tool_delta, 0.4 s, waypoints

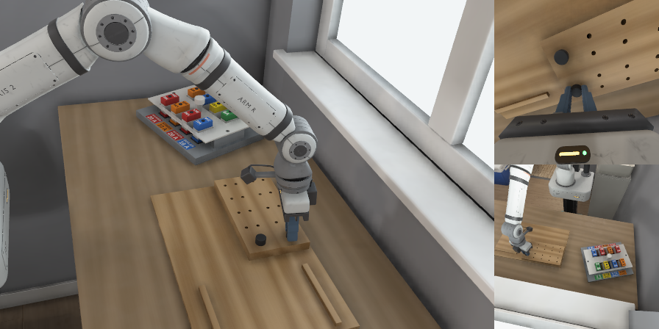R 145 731 822, 9 100 1, -7 0 100, 19. Camera 776, 4 57 82, 100 -7 0

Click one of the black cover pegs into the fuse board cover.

R499517407500500500481
